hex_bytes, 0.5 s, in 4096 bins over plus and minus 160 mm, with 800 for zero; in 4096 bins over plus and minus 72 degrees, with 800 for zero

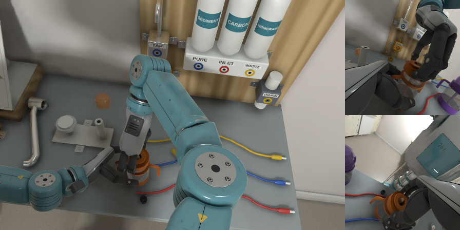R -39 615 296, 0 100 0, -38 0 -93, 51, tips 15 14 124, 22 80 125, 5 79 125. L -42 683 295, 90 42 -7, -8 0 -100, 53, tips 15 -11 125, 21 -79 125, 4 -80 125. Base. Camera 731, 7 82 57, 100 -8 0

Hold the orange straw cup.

7FA802851800800800A0D81080F7FB8008008007FB80C8048008008008008008009E681D7157AF8018B07CE7FE8777E5800800800
